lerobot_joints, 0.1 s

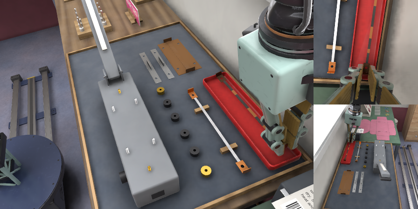R joints 38 59 76 11 37 -137, 833 -589 840, 19 -1 -98, 98 1 19, 15. Torso joints 150. Camera 562 -781 1245, 16 67 -72, 94 -34 -11
{"j1.pos": 38.5, "j2.pos": 59.1, "j3.pos": 76.1, "j4.pos": 10.9, "j5.pos": 36.6, "j6.pos": -137.2, "grip.pos": 8, "t1.pos": 150.0}

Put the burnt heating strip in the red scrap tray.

{"j1.pos": 38.4, "j2.pos": 59.7, "j3.pos": 76.1, "j4.pos": 11.1, "j5.pos": 36.1, "j6.pos": -137.4, "grip.pos": 0, "t1.pos": 149.9}
